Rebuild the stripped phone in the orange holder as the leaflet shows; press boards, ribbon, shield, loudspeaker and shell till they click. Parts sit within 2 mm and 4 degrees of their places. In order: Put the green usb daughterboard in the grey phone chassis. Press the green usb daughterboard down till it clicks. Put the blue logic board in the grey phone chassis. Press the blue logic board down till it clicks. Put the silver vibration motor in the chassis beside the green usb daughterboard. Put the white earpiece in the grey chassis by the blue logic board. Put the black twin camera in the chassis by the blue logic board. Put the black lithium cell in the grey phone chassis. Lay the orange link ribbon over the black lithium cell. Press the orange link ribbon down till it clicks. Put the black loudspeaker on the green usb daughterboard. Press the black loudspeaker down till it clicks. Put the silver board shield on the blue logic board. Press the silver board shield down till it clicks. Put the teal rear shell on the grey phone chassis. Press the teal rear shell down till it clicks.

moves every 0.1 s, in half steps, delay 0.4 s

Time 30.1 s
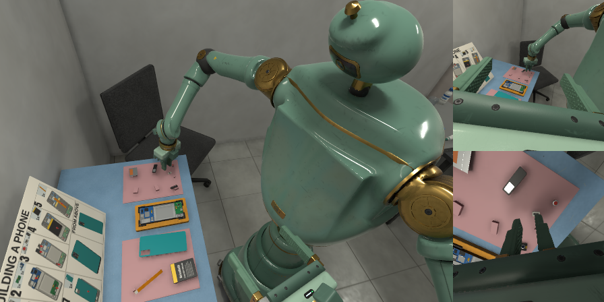C545 R453712439490599501558505581022e493609479 L524612307448509585585511551110e619636253

hold
hold
hold
R500500500
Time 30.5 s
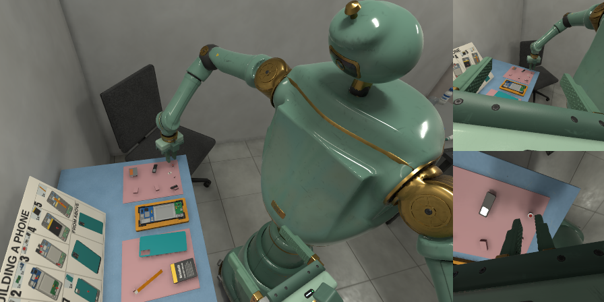C545 R456714449499600499571501570022e495607481 L524612307448509585585511551110e619636253

R500502500500500500503
R500512500
R500524500500502500493
R500528500
R502524499
